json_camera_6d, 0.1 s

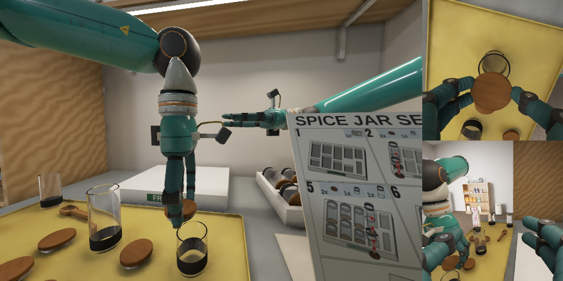R 56 -57 372, -99 1 -14, -14 -7 99, 75, tips 0 -47 145, 12 45 147, -12 45 147. L -50 108 235, 0 99 10, 3 10 -99, 43, tips 0 30 145, 12 -30 146, -12 -30 146. Base. Camera 237, 0 -100 -8
{"right": {"position": [0.056, -0.057, 0.372], "rotation": [-0.002, -0.997, -0.072, -0.143, -0.071, 0.987], "gripper": 0.075, "thumb": [0.000, -0.047, 0.145], "index": [0.012, 0.045, 0.147], "middle": [-0.012, 0.045, 0.147]}, "left": {"position": [-0.050, 0.108, 0.235], "rotation": [1.000, -0.007, 0.028, 0.028, 0.100, -0.995], "gripper": 0.043, "thumb": [0.000, 0.030, 0.145], "index": [0.012, -0.030, 0.146], "middle": [-0.012, -0.030, 0.146]}, "base": [0.000, 0.000, 0.000]}

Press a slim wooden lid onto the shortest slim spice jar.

{"right": {"position": [0.061, -0.056, 0.345], "rotation": [-0.002, -0.997, -0.072, -0.143, -0.071, 0.987], "gripper": 0.111, "thumb": [0.000, -0.065, 0.145], "index": [0.012, 0.064, 0.147], "middle": [-0.012, 0.064, 0.147]}, "left": {"position": [-0.035, 0.127, 0.235], "rotation": [1.000, -0.007, 0.028, 0.029, 0.108, -0.994], "gripper": 0.028, "thumb": [0.000, -0.008, 0.127], "index": [0.012, 0.001, 0.135], "middle": [-0.012, 0.003, 0.134]}, "base": [0.000, 0.000, 0.000]}
